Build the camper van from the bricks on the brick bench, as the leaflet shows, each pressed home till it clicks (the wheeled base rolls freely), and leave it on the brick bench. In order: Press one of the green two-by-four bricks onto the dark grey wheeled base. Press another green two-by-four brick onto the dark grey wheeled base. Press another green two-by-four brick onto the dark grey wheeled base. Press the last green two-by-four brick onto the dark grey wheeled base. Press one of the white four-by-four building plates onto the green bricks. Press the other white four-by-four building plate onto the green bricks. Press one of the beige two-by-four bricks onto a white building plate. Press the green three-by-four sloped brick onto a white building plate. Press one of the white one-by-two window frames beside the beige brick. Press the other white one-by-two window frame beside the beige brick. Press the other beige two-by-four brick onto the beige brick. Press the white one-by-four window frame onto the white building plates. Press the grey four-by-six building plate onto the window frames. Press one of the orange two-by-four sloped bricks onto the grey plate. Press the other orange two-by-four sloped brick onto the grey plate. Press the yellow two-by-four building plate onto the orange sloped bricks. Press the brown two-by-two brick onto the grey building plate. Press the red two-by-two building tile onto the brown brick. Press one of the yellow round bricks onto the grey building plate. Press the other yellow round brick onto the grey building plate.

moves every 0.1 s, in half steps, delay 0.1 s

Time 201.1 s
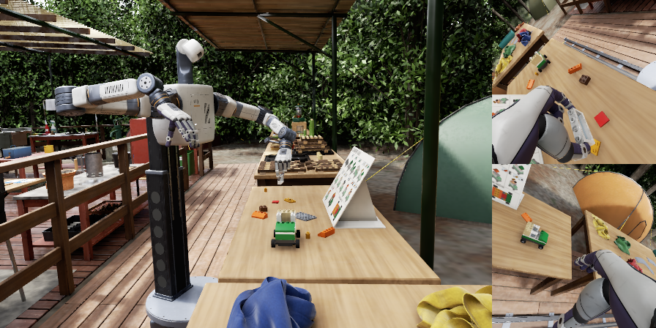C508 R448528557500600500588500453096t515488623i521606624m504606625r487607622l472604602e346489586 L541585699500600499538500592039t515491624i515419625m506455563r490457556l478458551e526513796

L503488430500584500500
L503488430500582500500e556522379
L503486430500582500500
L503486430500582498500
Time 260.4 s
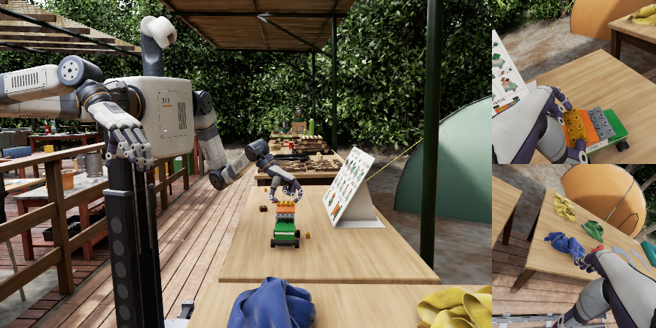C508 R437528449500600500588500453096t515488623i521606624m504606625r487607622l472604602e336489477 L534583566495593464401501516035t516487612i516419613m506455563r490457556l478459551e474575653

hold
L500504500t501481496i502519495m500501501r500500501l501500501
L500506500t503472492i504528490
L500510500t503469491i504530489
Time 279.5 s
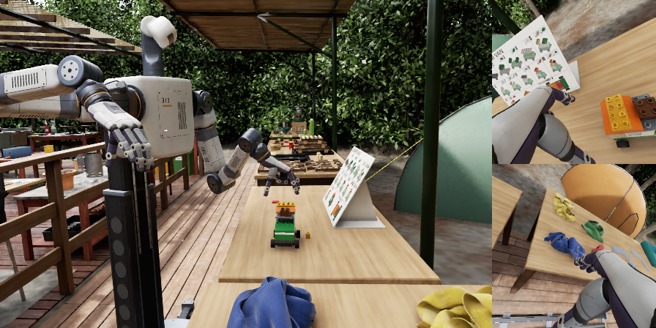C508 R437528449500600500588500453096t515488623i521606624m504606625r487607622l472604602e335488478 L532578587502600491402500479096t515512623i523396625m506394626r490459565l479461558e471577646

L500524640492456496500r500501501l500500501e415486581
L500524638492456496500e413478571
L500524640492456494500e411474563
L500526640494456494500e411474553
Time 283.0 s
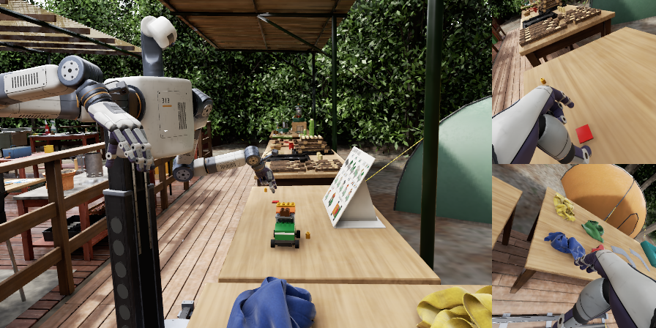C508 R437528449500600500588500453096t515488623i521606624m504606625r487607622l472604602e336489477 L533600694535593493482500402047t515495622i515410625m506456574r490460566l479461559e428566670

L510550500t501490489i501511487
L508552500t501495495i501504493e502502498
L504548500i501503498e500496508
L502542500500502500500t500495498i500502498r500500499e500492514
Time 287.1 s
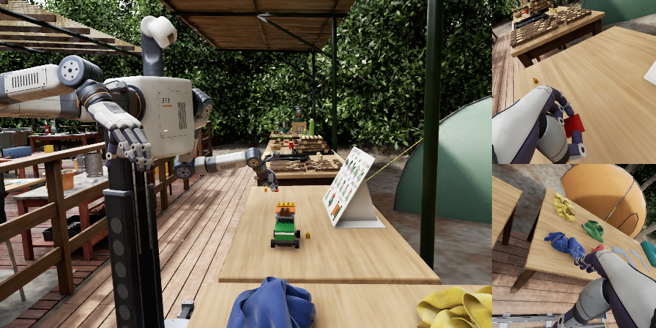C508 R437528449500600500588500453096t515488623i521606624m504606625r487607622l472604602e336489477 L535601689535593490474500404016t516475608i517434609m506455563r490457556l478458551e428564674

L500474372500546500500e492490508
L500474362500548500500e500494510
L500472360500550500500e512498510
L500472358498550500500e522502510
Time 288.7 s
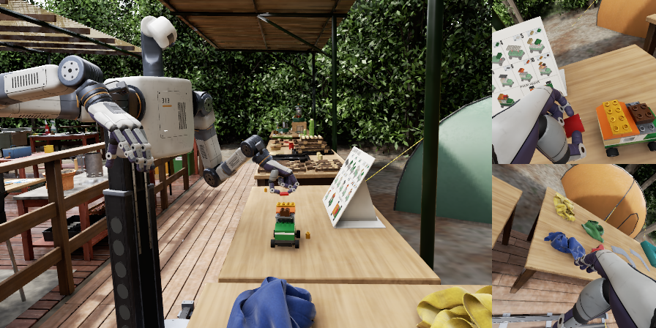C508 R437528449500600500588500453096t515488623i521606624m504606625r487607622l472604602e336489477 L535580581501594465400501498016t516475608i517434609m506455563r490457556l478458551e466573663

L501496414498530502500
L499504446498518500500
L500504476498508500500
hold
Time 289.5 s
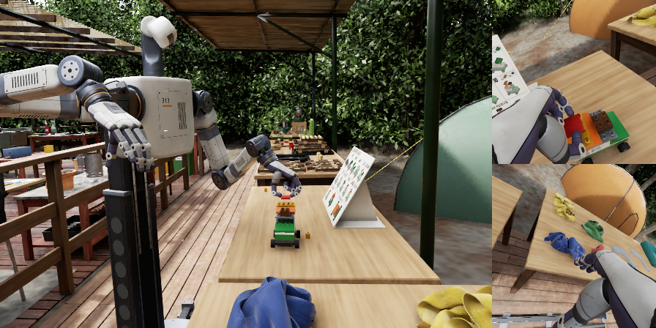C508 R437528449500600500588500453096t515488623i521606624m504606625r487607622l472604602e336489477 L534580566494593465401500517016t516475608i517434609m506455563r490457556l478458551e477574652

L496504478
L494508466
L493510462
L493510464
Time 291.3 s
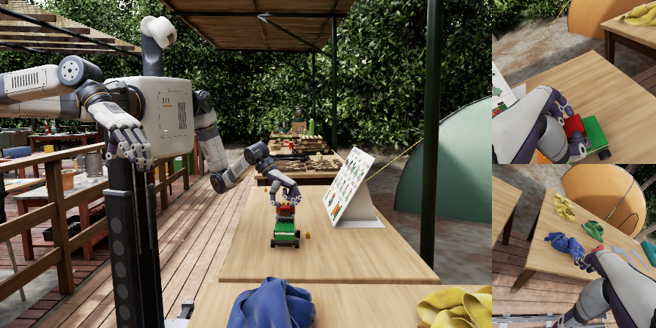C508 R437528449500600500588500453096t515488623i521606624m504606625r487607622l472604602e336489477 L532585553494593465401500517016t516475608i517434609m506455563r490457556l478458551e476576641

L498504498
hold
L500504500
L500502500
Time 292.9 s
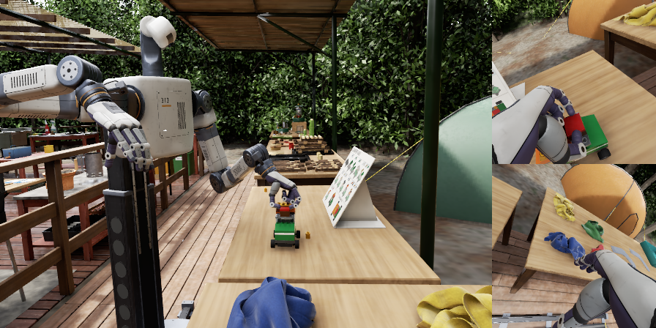C508 R437528449500600500588500453096t515488623i521606624m504606625r487607622l472604602e336489477 L532586553495593464401501517015t517475607i519433609m506455563r490457556l478458551e476576642

hold
hold
hold
hold
L500508502t501485494i501516492
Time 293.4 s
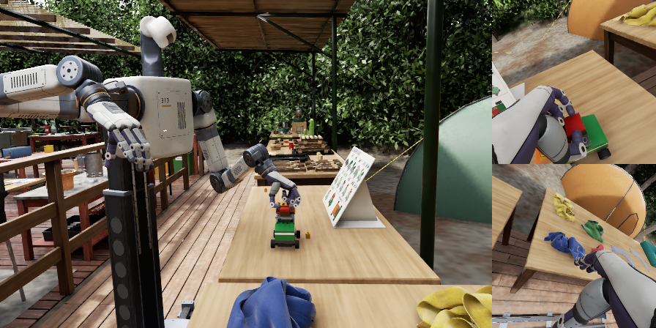C508 R437528449500600500588500453096t515488623i521606624m504606625r487607622l472604602e335489478 L532586553495593464401501517015t517475607i519434609m506455563r490457556l478458551e476576643

L500500502t500499500i500502500
L500496500t500502500i500498500
L500492500t500504500i500496500
L500478500500502500500t499508500i499488499m500501502r500501502l500501501
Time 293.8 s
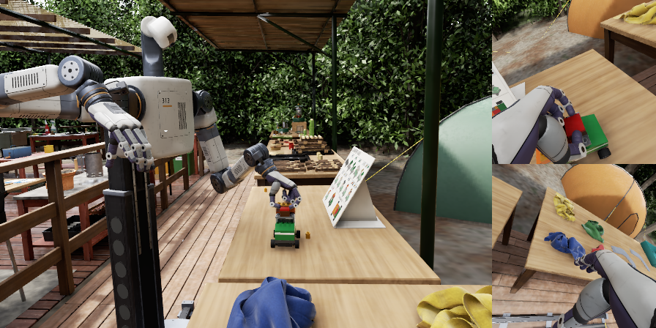C508 R437528449500600500588500453096t515488623i521606624m504606625r487607622l472604602e336489477 L532586553494593465401500517016t517475608i519434609m506455563r490457556l478458551e476576642

L504462502500504500500t498514508i498481510m500501506r500502504l500502504
L514454506502514498500t499519515i498473516m500502507r500503505l501503504
L524458512504528498500t500528514i498472512m500501507r500502506l501501505
L536472519506546498500t500523508i498482504m500500505r500500504
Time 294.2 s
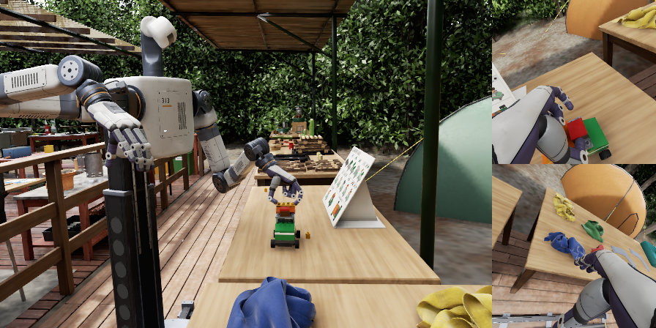C508 R437528449500600500588500453096t515488623i521606624m504606625r487607622l472604602e336489477 L533580553493594465402500520040t516489615i517412620m506457568r490459559l478460554e480575641

L546482523508560498500t501513502m500499504r500500504l500500503
L556492529508570496500t499505499
L558496529508574494500t499501500r500500502l500500502
L558502529506572494500
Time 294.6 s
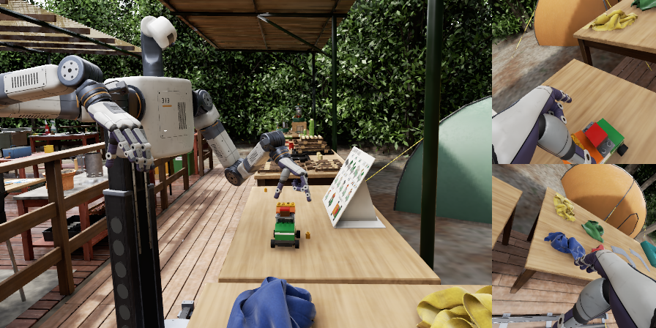C508 R437528449500600500588500453096t515488623i521606624m504606625r487607622l472604602e336489477 L540576558484595475416500554071t516511623i515394624m506456574r490460564l478461558e493568649

L554506527504568494500r500500501
L542522523502556494500
L532538518502546494500
L524564514502536494500
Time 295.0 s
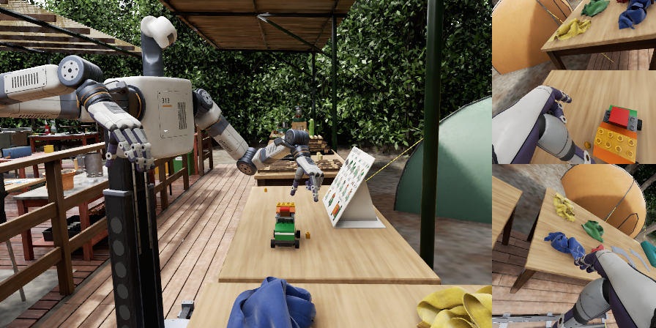C508 R437528449500600500588500453096t515488623i521606624m504606625r487607622l472604602e335489478 L551578564479597487447500585072t515512623i515394624m506456574r490460566l478461559e505558655

L522578512502530496500
L516574508502522496500
L512554506500516498500
L506528502500508498500
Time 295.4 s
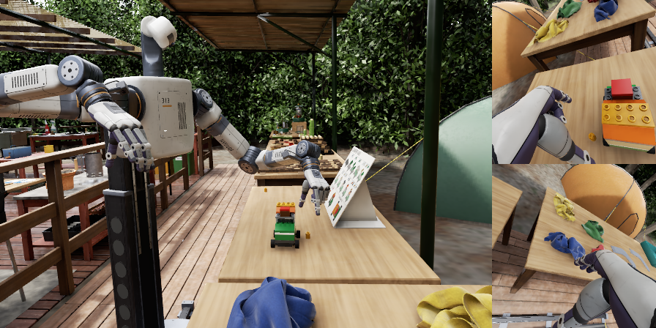C508 R437528449500600500588500453096t515488623i521606624m504606625r487607622l472604602e336489477 L555591566480598493466500594072t515512623i515394624m506456574r490460566l478461559e506558654

hold
hold
hold
hold
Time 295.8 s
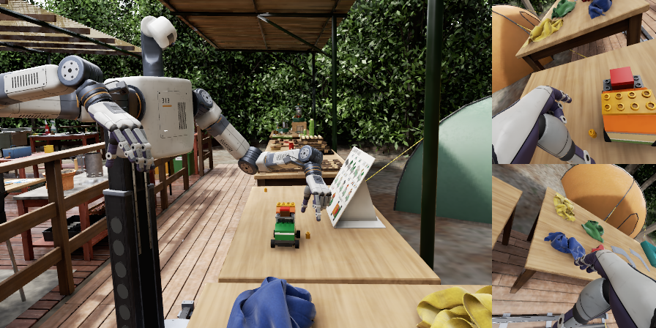C508 R437528449500600500588500453096t515488623i521606624m504606625r487607622l472604602e336489477 L556594567480598493470500595072t515512623i515394624m506456574r490460566l478461559e506558653

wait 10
L498506502t500487502i500514502
L496510502t500484502i500518502
L494516502t500485501i500516501
L494520500t500491500i500511500
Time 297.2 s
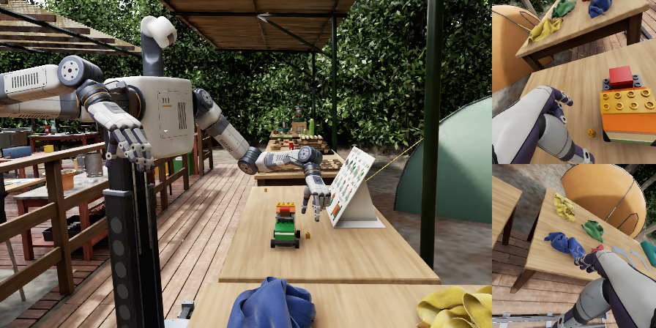C508 R437528449500600500588500453096t515488623i521606624m504606625r487607622l472604602e336489477 L555595567480598493470500595056t515502625i515406626m506456574r490460566l478461559e506558654

L492528500t500492499i500511500
L492532500t500489500i500512500
L492536500t500489500i500512500
L494538500t500489500i500505500
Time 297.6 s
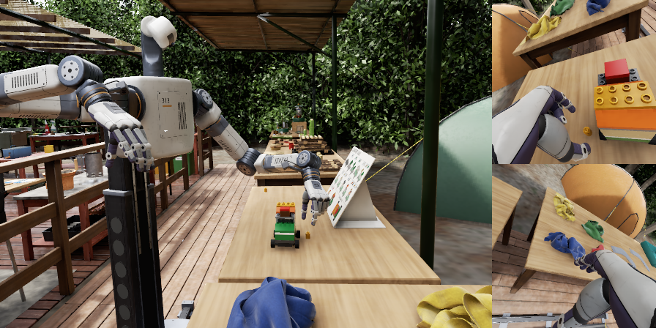C508 R437528449500600500588500453096t515488623i521606624m504606625r487607622l472604602e336489477 L554600567480598493470500595036t515490624i515421626m506456574r490460566l478461559e504560654

L496538500t500496500
L500534502t501492499i501512498m500500499r500500499
L500528500t500498500i500502500m500500501r500500501
L500522500t501488497i501512497m500500499r500500499
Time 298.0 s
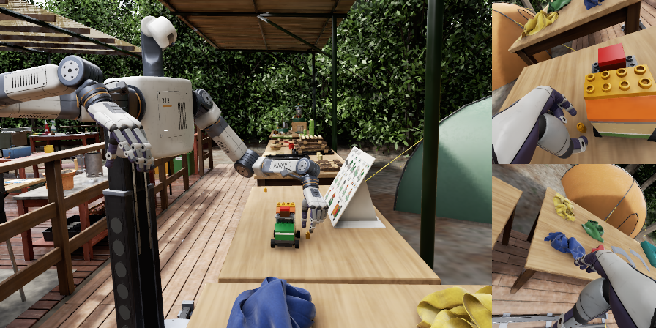C508 R437528449500600500588500453096t515488623i521606624m504606625r487607622l472604602e336489477 L553607567480598494470500595023t515480625i515428625m506456574r490460566l478461559e502561653

L500518500t499500500i499496501m500500501r500500501
L500512500
L500506500
hold
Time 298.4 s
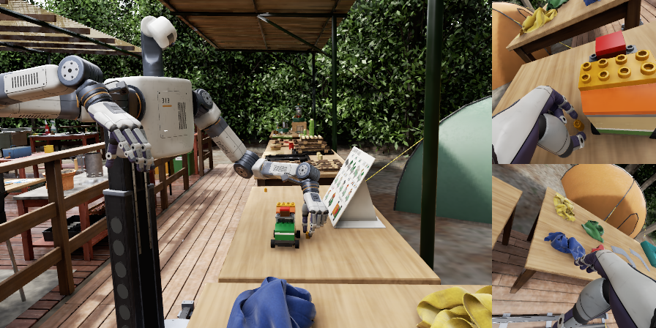C508 R437528449500600500588500453096t515488623i521606624m504606625r487607622l472604602e336489477 L553611567480598493470500595017t515476624i515431625m506456574r490460566l478461559e501562652

Li500499500
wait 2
Lt500495500i500506500
hold
Li500506500
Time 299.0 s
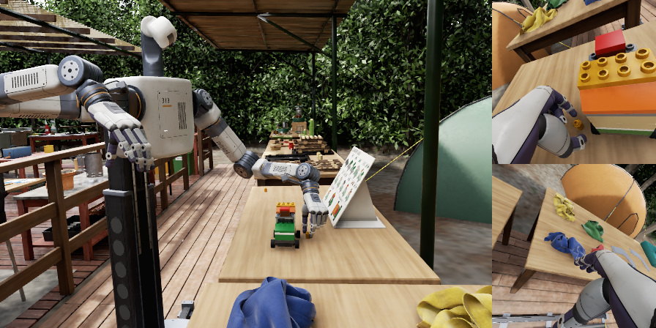C508 R437528449500600500588500453096t515488623i521606624m504606625r487607622l472604602e336489477 L553611567480598493470500595019t515477624i515430626m506456575r490460566l478461559e501562652

Lt500496500i500506500
Lt500496500i500506500
Lt500496500i500507500
Lt500496500i501507500
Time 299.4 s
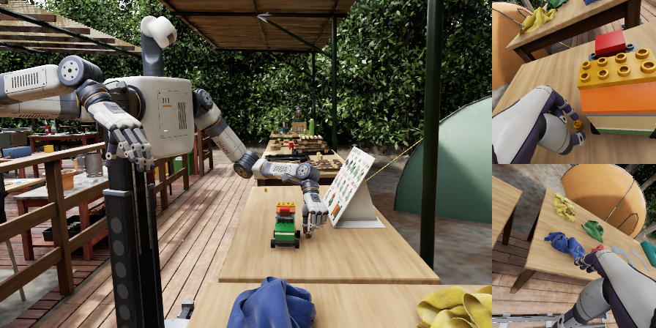C508 R437528449500600500588500453096t515488623i521606624m504606625r487607622l472604602e336489477 L553611567480598493470500595009t515471624i515438626m506456575r490460566l478461559e501562652

Lt500496500i501507500
Lt500498499i501504498
Lt500494498i501508497m500500497r500500498l501500499
L500502500t501492497i501508496r500500497l501500497
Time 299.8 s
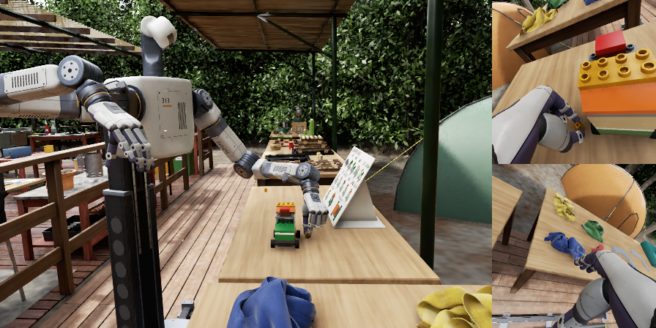C508 R437528449500600500588500453096t515488623i521606624m504606625r487607622l472604602e336489477 L553611567480598493470500595005t515470625i516443627m506456575r490460566l478461559e501562652

Lt501490498m500500497
L500498500m500500497r500500497
L500494500t501491498i501508498m500500497r500500497l500500498
L500488500t501492498m500500497l500500498
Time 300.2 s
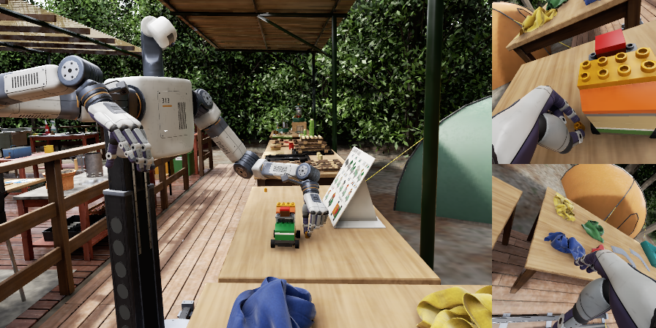C508 R437528449500600500588500453096t515488623i521606624m504606625r487607622l472604602e336489477 L553611567480598493470500595004t515469624i516443625m506456571r490460563l479461556e501562652

L500480500m500500497r500500497l500499498
L500470500
L500458500m500500497r500500497l500499498
L500452500
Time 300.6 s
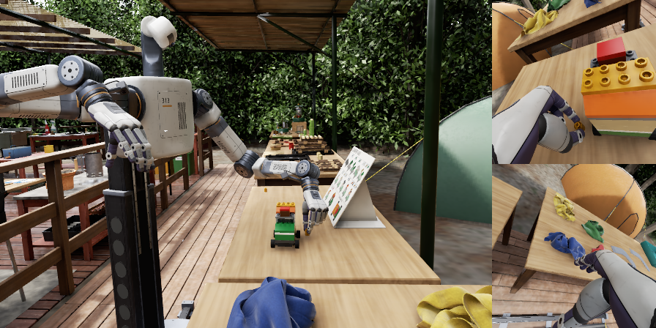C508 R437528449500600500588500453096t515488623i521606624m504606625r487607622l472604602e336489477 L553607567480598493470500595004t515469624i516443626m507456568r491460560l479460554e502561653

L500450500m500500497r499499498l500499498
L500458500
L500468500
L500482500m500499499r500498499
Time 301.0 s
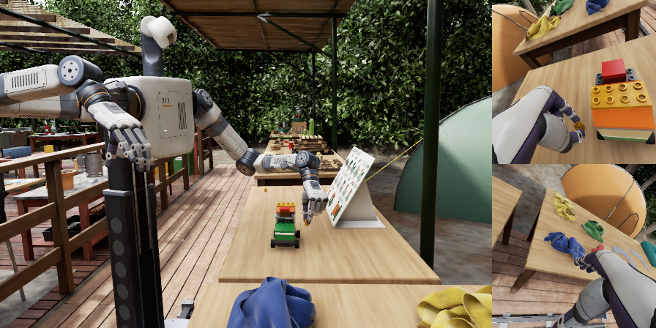C508 R437528449500600500588500453096t515488623i521606624m504606625r487607622l472604602e336489477 L553598567481598493470500595004t515469624i516443626m507456565r490459557l478459552e504559655

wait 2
L500500500
hold
L500496498500502500500
L494476496500508500500
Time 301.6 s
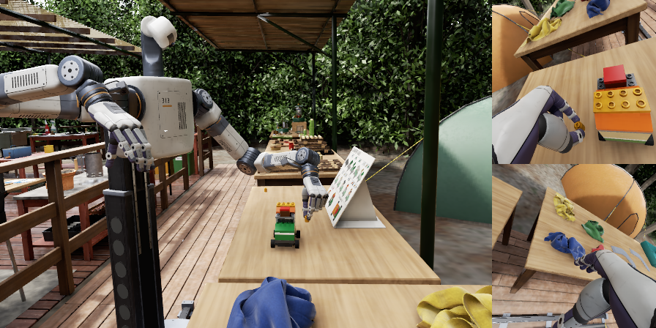C508 R437528449500600500588500453096t515488623i521606624m504606625r487607622l472604602e336489477 L553596567480598493470500595005t515469624i516443626m507455564r490457557l478459552e504559655

L488452490500514500500
L482418484500522500500
L474400480500530500500
L470406476500538500500
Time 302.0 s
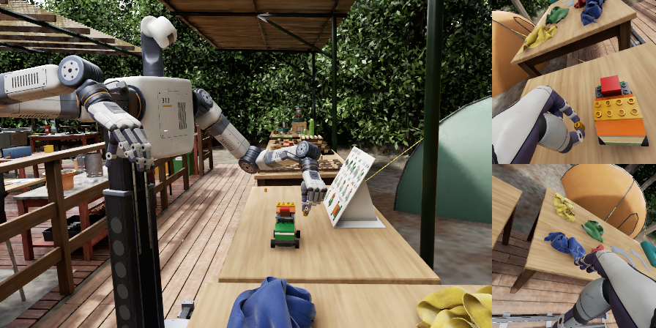C508 R437528449500600500588500453096t515488623i521606624m504606625r487607622l472604602e336489477 L551588566480598495478500597005t515469624i516443626m507455564r490457557l478459552e507557654

L464434475500542500500
L458466469500550502500
L456486467500554502500
L464502471500546502500
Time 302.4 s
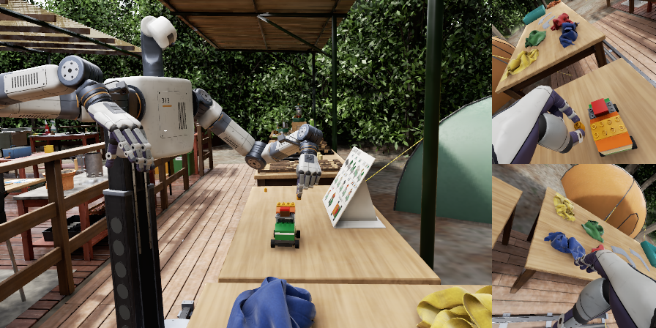C508 R437528449500600500588500453096t515488623i521606624m504606625r487607622l472604602e336489477 L544574561480598501505500600005t515469624i516443626m507455564r490457557l478459552e514552648

L476508480500530500500
L488508492
L494504498500504500500
hold
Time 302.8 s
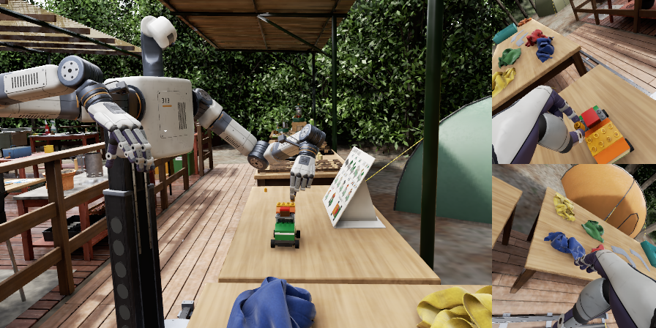C508 R437528448500600500588500453096t515488623i521606624m504606625r487607622l472604602e336489477 L539575557480598506528500596005t515469624i516443626m507455564r490457557l478459552e516551642

hold
hold
L502508484
L502518468
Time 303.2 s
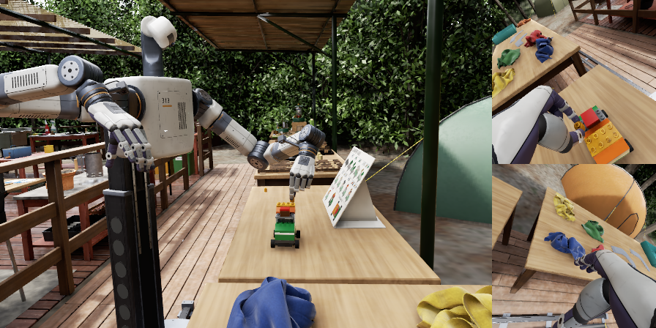C508 R437528449500600500588500453096t515488623i521606624m504606625r487607622l472604602e336489477 L539575557480598506528500596005t515469624i516443626m507455564r490457557l478459552e516551642

L499524462500498500500
L500524468
L498528482
L496532492498500500500
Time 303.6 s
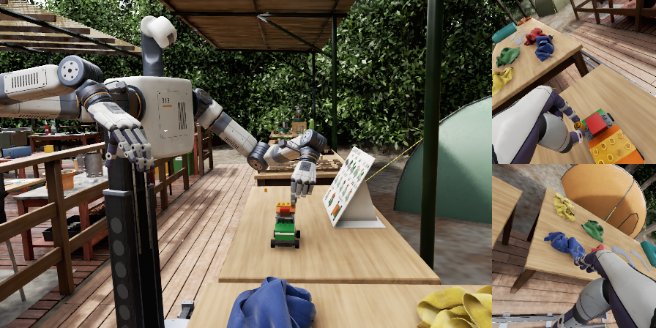C508 R437528448500600500588500453096t515488623i521606624m504606625r487607622l472604602e336489477 L539579550480598506527500596005t515469624i516443626m507455564r490457557l478459552e516552637

L494530500
L496520502
L496514502
L498510500
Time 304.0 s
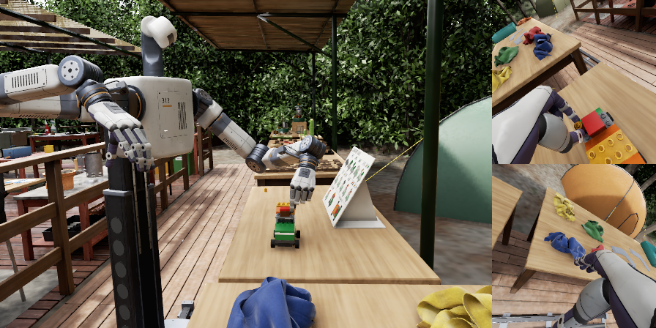C508 R437528449500600500588500453096t515488623i521606624m504606625r487607622l472604602e336489477 L538584550480598505527501596005t515469624i516443626m507455564r490457557l478459552e515554636

L500506500
hold
hold
hold
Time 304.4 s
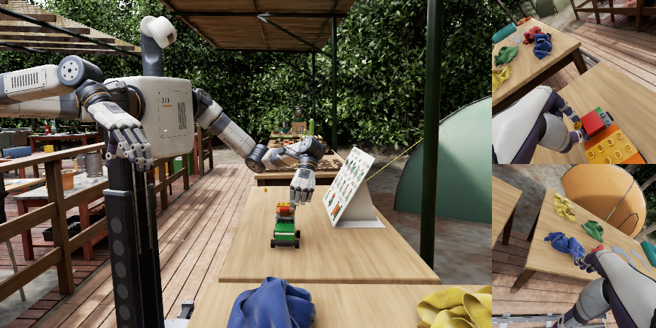C508 R437528449500600500588500453096t515488623i521606624m504606625r487607622l472604602e336489477 L538584550480598505527501596005t515469624i516443626m507455564r490457557l478459552e514554637

hold
L502500500
L506496500
L504496500
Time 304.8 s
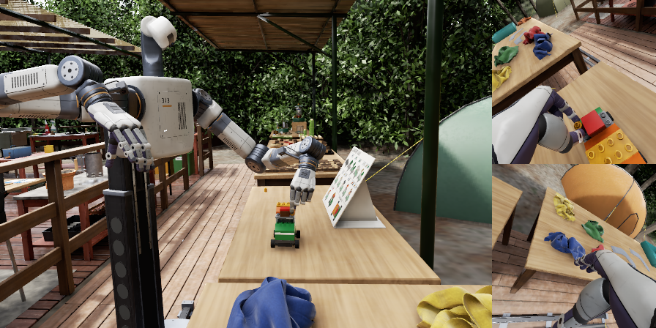C508 R437528449500600500588500453096t515488623i521606624m504606625r487607622l472604602e336489477 L538584550480598505527501596005t515469624i516443626m507455564r490457557l478459552e514554637

L500498500
L496500500
L494500502
L496504502
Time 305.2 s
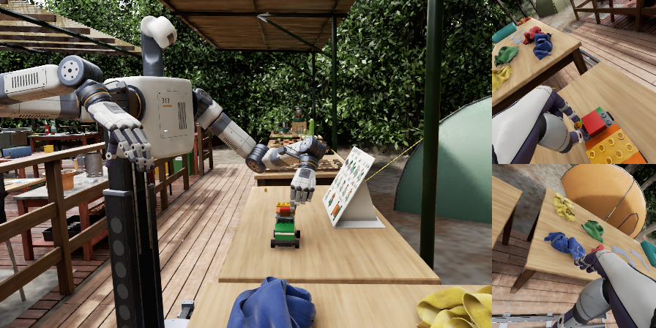C508 R437528449500600500588500453096t515488623i521606624m504606625r487607622l472604602e336489477 L538584550480598505527501596005t515469624i516443626m507455564r490457557l478459552e514554636

L496506502
L498506500
hold
hold
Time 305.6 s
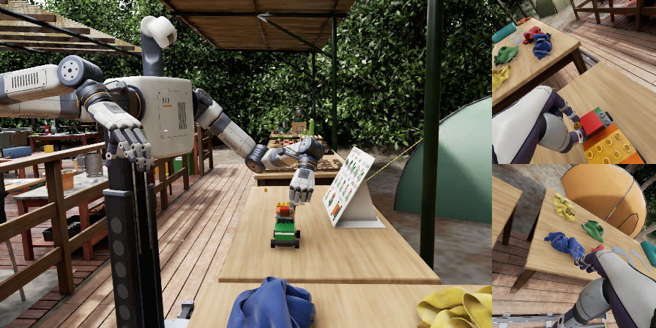C508 R437528449500600500588500453096t515488623i521606624m504606625r487607622l472604602e336489477 L538585550480598505527501596005t515469624i516443626m507455564r490457557l478459552e514554637

L502500498
L506496498
hold
hold
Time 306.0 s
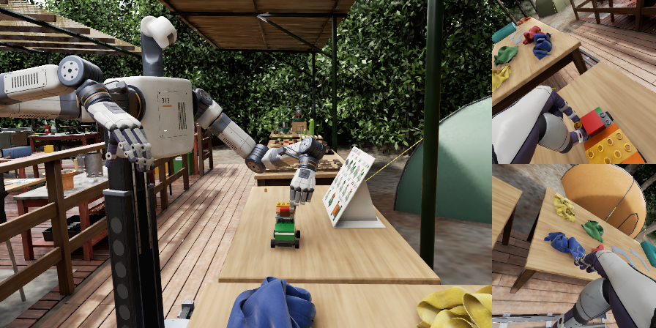C508 R437528449500600500588500453096t515488623i521606624m504606625r487607622l472604602e336489477 L538584550480598505527501596005t515469624i516443626m507455564r490457557l478459552e514554637

hold
L498500500
L496504502
L496508502
hold
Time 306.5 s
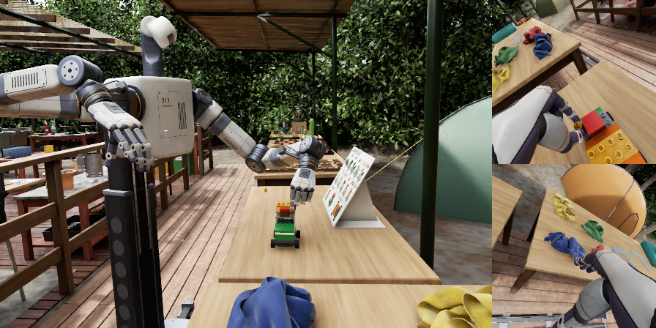C508 R437528449500600500588500453096t515488623i521606624m504606625r487607622l472604602e336489477 L538584550480598505527501596005t515469624i516443626m507455564r490457557l478459552e514554637

L498506500
Lt502492498
hold
hold
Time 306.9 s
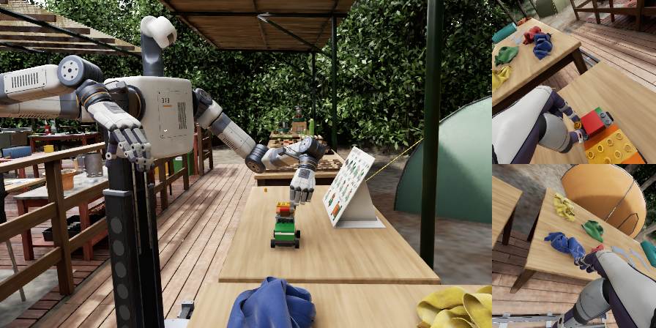C508 R437528449500600500588500453096t515488623i521606624m504606625r487607622l472604602e336489477 L538584550480598504527501596005t515469624i516443626m507455564r490457557l478459552e514554637

hold
hold
L502502500
L504498500
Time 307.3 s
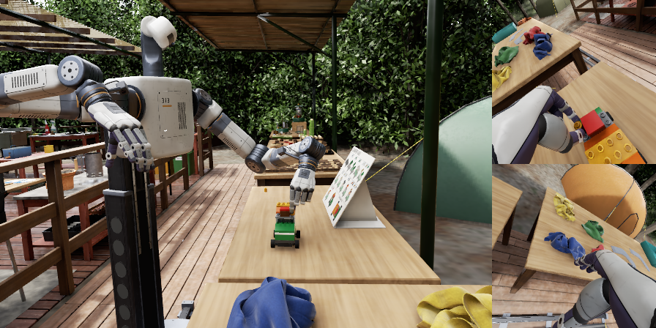C508 R437528449500600500588500453096t515488623i521606624m504606625r487607622l472604602e336489477 L538584550480598504527501596005t515469624i516443626m507455564r490457557l478459552e514554637

L502496500
hold
L496498500
L496500502
